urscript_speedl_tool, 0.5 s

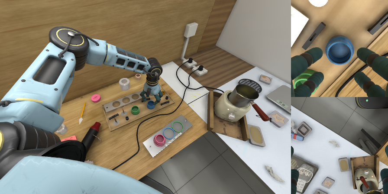R 465 157 -58, 0 100 0, -90 0 44, 112, tips 19 -66 131, 19 66 131, -19 66 131, -19 -66 131. L 33 549 420, 0 100 0, 90 0 -43, 42, tips 19 29 131, 19 -29 131, -19 -30 131, -19 29 131. Base. Head 26 51. Camera 627, 0 78 62, 100 0 0

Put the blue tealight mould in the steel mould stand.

speedl(in_tool([0.000, 0.000, 0.000, 0.00, 0.00, 0.00]), a=5) # right
rq_move(0) # right
set_thumb([0.000, 0.000, 0.000]) # right
set_index([0.000, 0.000, 0.000]) # right
set_middle([0.000, 0.000, 0.000]) # right
set_ring([0.000, 0.000, 0.000]) # right
speedl(in_tool([0.001, 0.000, 0.071, 0.00, 0.00, 0.00]), a=5) # left
rq_move(159) # left
set_thumb([0.000, 0.000, 0.000]) # left
set_index([0.000, 0.000, 0.000]) # left
set_middle([0.000, 0.000, 0.000]) # left
set_ring([0.000, 0.000, 0.000]) # left
set_base([0.000, 0.000, 0.000])
set_head([0.00, 0.00])
